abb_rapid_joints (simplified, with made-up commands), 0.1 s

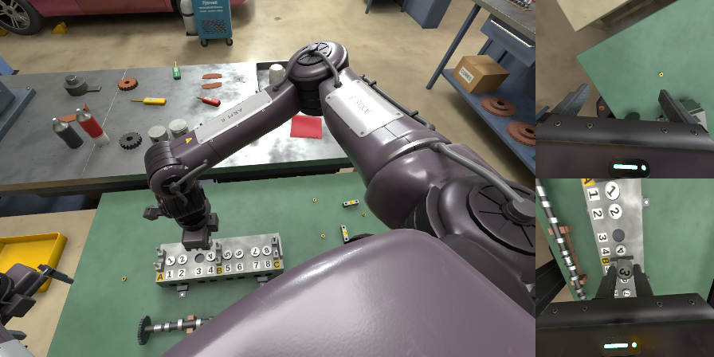R joints 86 23 -109 103 -71 -8 -69, 403 -58 186, 0 0 -100, 85 -52 0, 26. L joints 12 -5 22 99 -27 -110 35, 479 306 182, 0 0 -100, 50 -87 0, 110. Torso joints 834. Base. Head -36 54. Camera 115 -43 790, 47 -35 -81, -59 -81 0
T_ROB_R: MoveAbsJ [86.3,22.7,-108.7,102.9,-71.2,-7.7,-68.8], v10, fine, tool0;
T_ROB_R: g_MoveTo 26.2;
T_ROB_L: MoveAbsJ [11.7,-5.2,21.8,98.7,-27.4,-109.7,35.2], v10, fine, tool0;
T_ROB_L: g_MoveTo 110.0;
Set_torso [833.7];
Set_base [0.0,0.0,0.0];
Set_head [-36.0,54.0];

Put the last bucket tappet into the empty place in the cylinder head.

T_ROB_R: MoveAbsJ [82.6,15.8,-110.6,94.2,-67.6,-8.8,-71.8], v400, fine, tool0;
T_ROB_R: g_MoveTo 0.0;
T_ROB_L: MoveAbsJ [11.8,-5.3,21.8,98.9,-27.4,-110.0,35.2], v10, fine, tool0;
Set_torso [832.8];
Set_base [-0.1,-0.1,0.0];
